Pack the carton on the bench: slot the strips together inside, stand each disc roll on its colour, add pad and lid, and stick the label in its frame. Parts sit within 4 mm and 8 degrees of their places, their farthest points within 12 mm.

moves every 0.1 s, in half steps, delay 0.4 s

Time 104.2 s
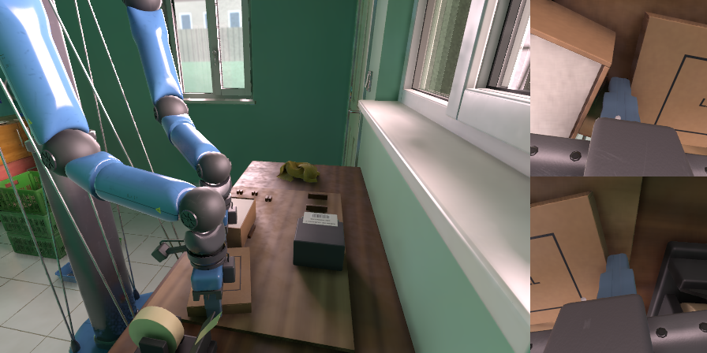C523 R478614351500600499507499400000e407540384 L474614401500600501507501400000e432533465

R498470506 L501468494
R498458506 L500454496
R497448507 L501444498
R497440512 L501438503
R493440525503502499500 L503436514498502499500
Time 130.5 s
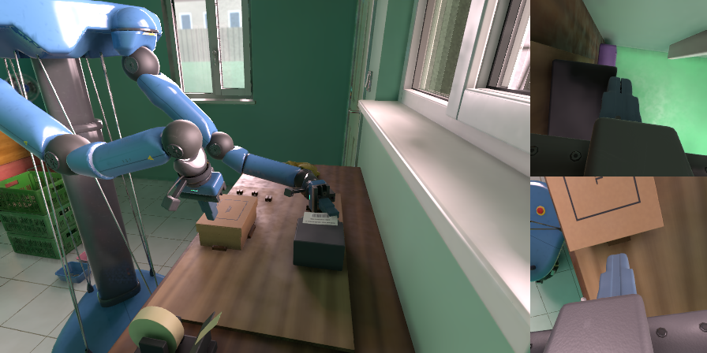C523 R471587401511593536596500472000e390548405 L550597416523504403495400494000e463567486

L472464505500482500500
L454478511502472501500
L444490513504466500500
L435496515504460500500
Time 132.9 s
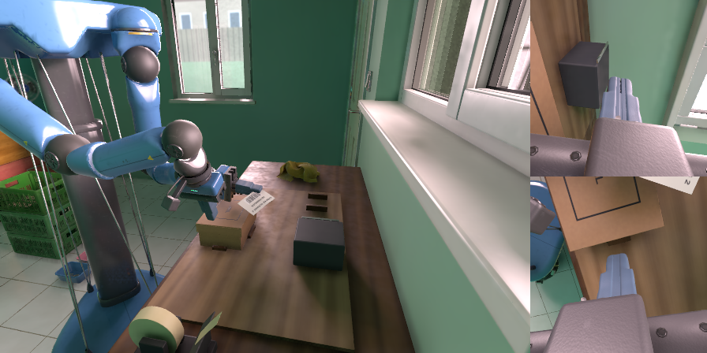C523 R471587401511593536596500472000e390548405 L500585431596512474508402483000e393590507

R510500552 L464532513504478502500
R512498558 L486542507502490501500
R511498555 L497544501
R507500540 L500534500
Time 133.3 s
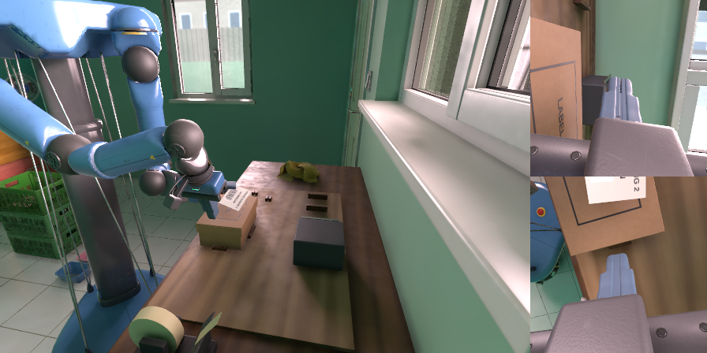C523 R471587403511593536596500472000e390548407 L481584437599512511513402484000e399591505

R503500523 L500520500
L500510500
hold
hold
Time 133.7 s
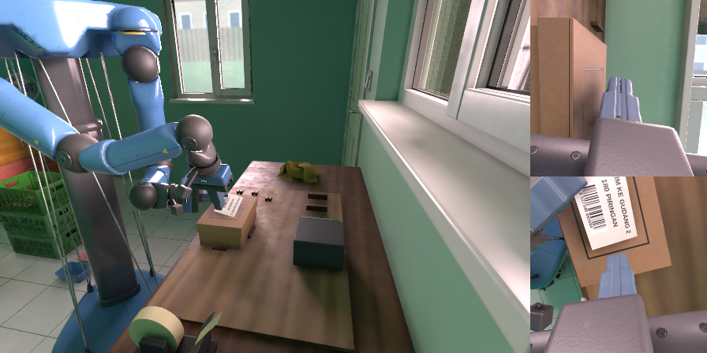C523 R473587414511593536596499472000e391549413 L474591440596511525515402484000e400591503

hold
hold
hold
R502500501
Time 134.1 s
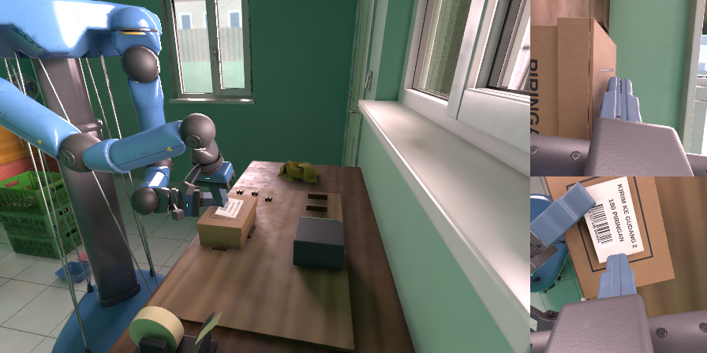C523 R474587418511593536596499472000e391549414 L474595440596511525515402484000e400591503

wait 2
R504506506
R510512513 L499500502
R517522522
R520528528
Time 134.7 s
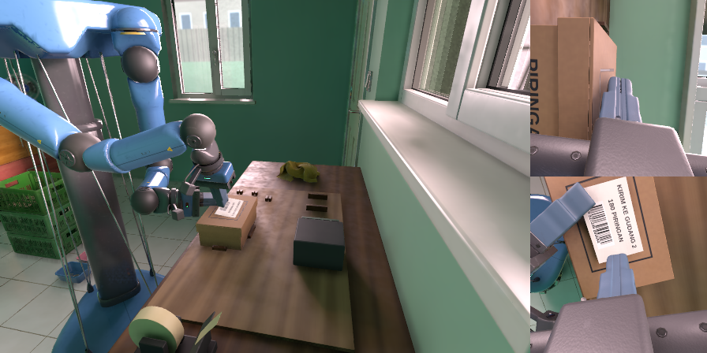C523 R474588418511593536596500472000e391549414 L474595440596511525515402484000e400591503

R518528525
R512526518
R507524509
R503520503
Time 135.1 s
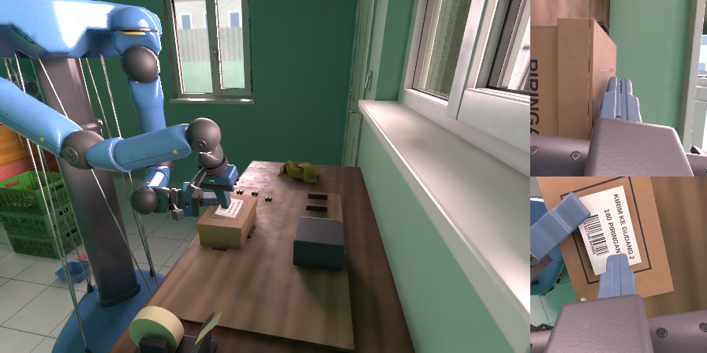C523 R477591422511593536596500472000e392548415 L474595440596511525515402484000e400591503

R500514500
R500512500 L499500502500502500510
L499500502500502500508
R500512500
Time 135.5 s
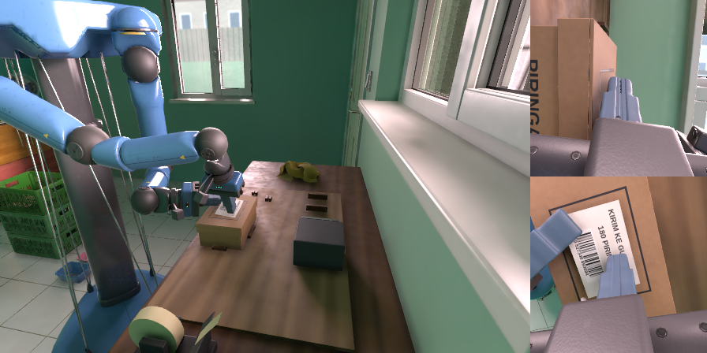C523 R479597425511593536596500472000e394546417 L474595440596511524515402484000e400591504

hold
hold
hold
hold
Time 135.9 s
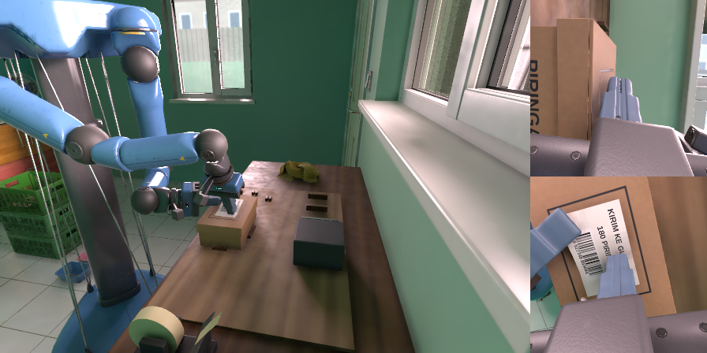C523 R479597425511593536596499472000e394545417 L474595440596511524515402484000e400591504

hold
L490502498
L478500495502500501511
L461498490
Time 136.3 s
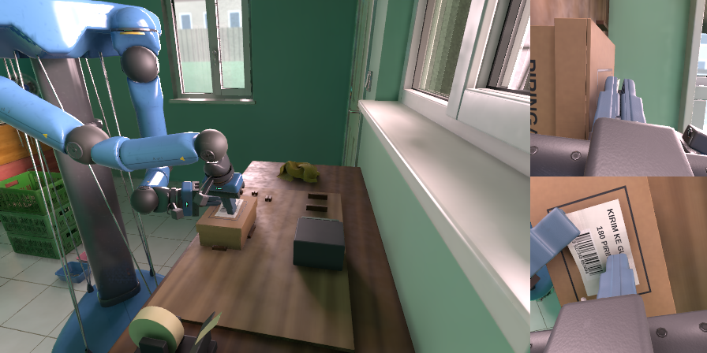C523 R479597425511593536596499472000e394545417 L474595440597511524515402484005e400591504

L448492484501500503530
L436486481
R500510500 L430482481
R500498500 L440486483500500500500
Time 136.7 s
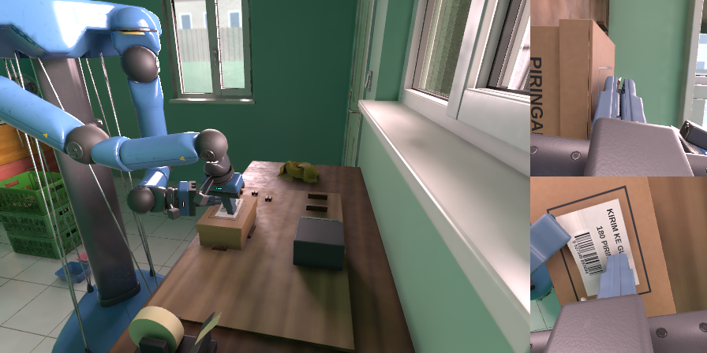C523 R479597425511593535596499472000e394545417 L471594440597511524515402484006e400591504

R498488504 L456488486500500500524
R496482515 L477494492
R494484530 L492496499
R491496537
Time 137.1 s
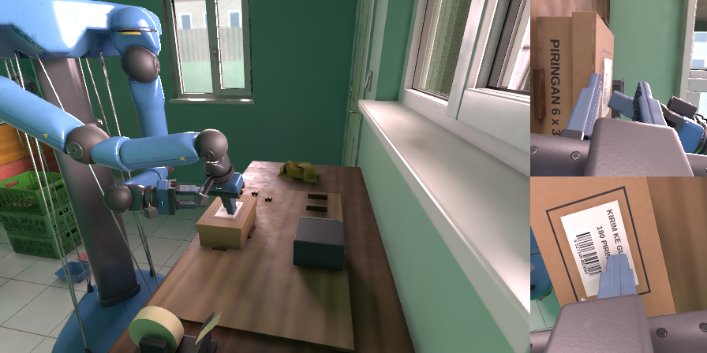C523 R479597425511593536596499472000e394545417 L457591436597511524516403483036e402591502

R491506535
R495520522
R499524506
R501518498
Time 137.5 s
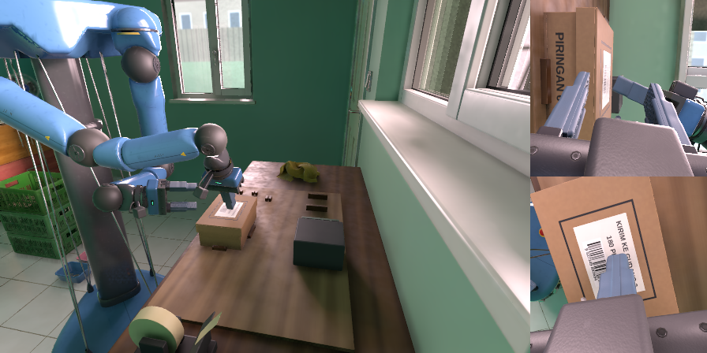C523 R479595428511593536596500472000e393547419 L452590434596511524516403483060e402591500

hold
hold
hold
hold
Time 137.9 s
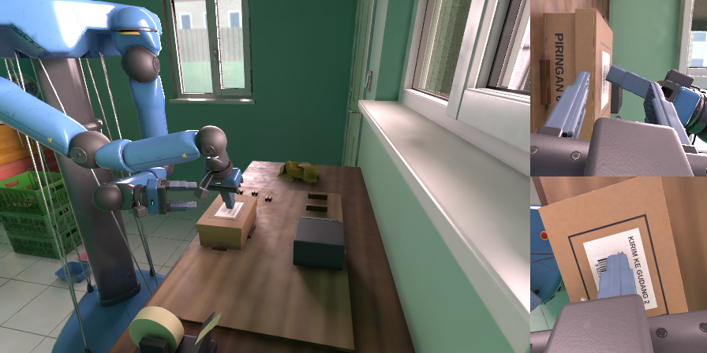C523 R478597433511593536596499472000e392550422 L452590435596511524516403483060e402591500

R499510497
R499500497
R500488500
R503482514
R505482528
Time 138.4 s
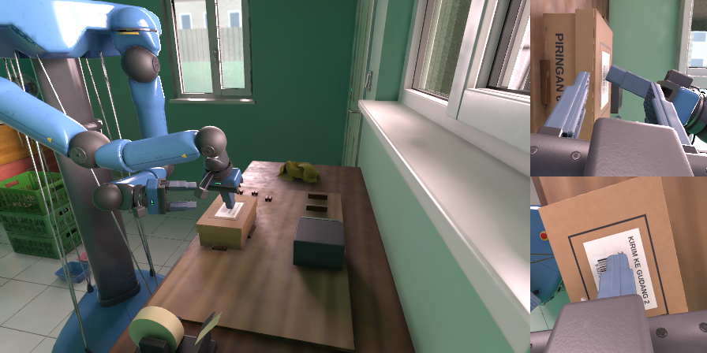C523 R478597433511593536596499472000e392550421 L452590435596511524516403483060e402591500

R505494535
R505508533
R505520519
R502524505
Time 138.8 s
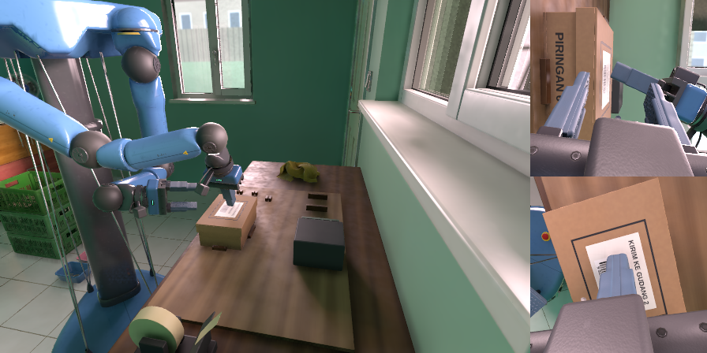C523 R478595435511593536596500472000e392550422 L453590434596511524516403483060e402591500

R500518500
hold
R498512499
hold
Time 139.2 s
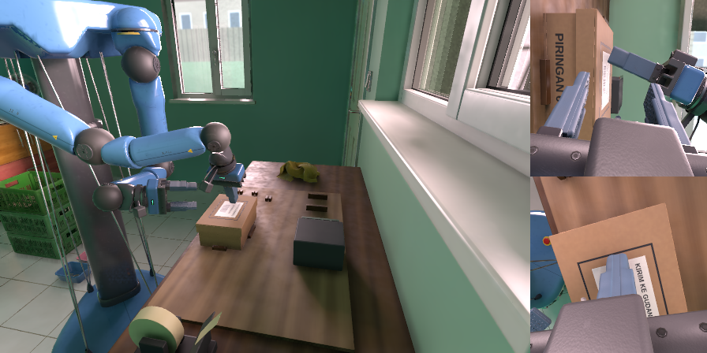C523 R479597440511593536596500472000e393549425 L452590435596511524516403483060e402591500

R498504499
R499492497502500501512
R497478492
R496464485500500500534
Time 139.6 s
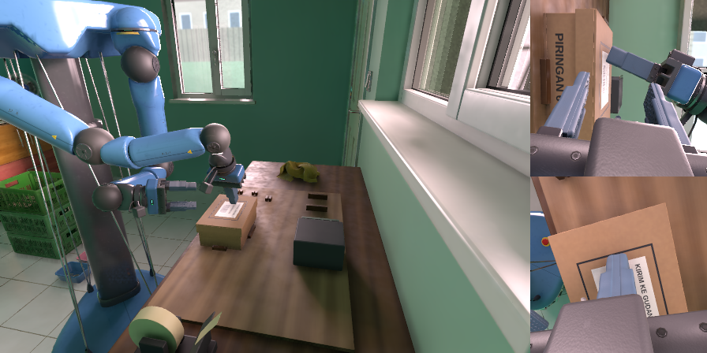C523 R479597440511593536596499472000e393549425 L452590435596511524516403483060e402591500

R490458467
R487454449500500500540
R486452437500500500527
R484454436500500500518
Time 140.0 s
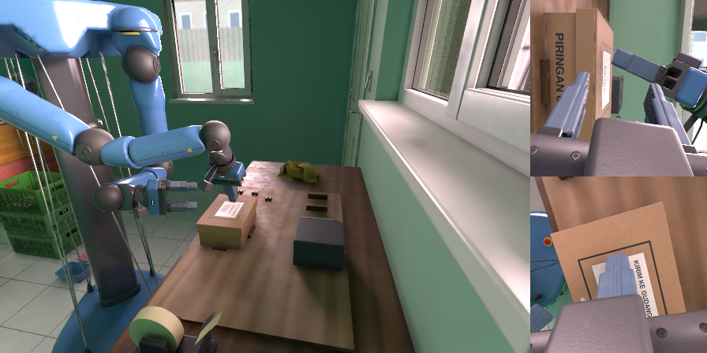C523 R479594439511592536596500472006e393549425 L453590435596512524516403483060e402591500

R486460446
R489470460
R493482480
R498494495
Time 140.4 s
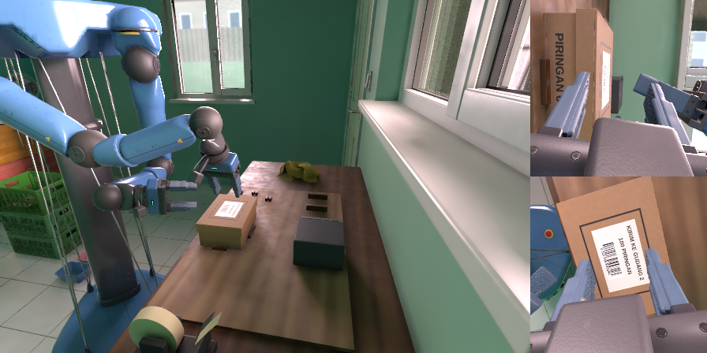C523 R476584428511593536596499472060e393549420 L452590435596511524516403483060e402591500

hold
hold
hold
hold
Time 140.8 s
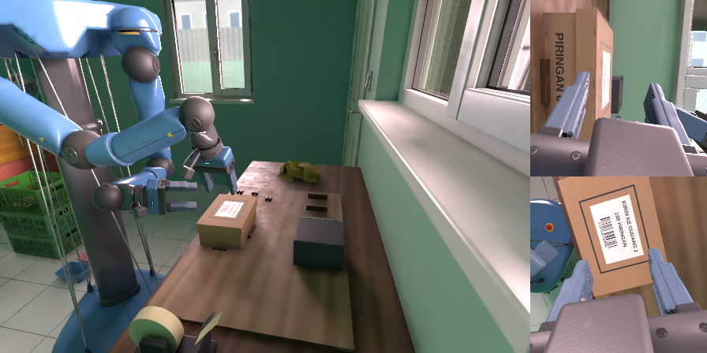C523 R474579421511593536596499472060e393548415 L452590435596511524516403483060e402591500

hold
hold
hold
hold
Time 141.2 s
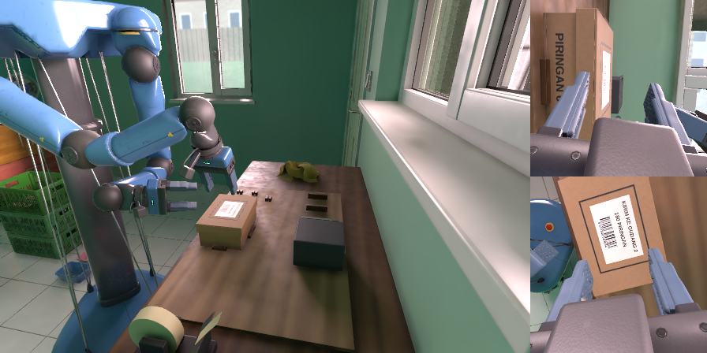C523 R474579421511593536596499472060e393547415 L452590435596511524516403483060e402591500

hold
hold
hold
hold
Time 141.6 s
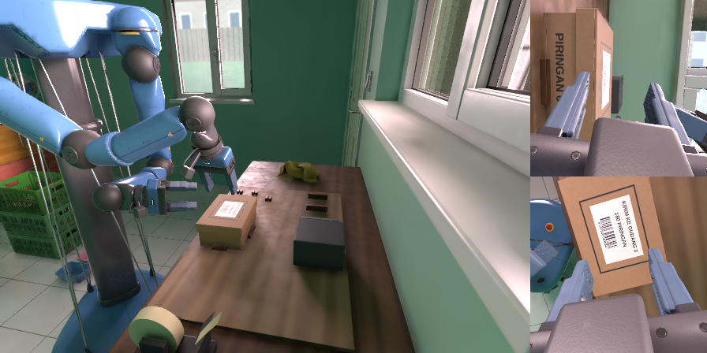C523 R474579421511593536596499472060e393547415 L452590435596511524516403483060e402591500

done
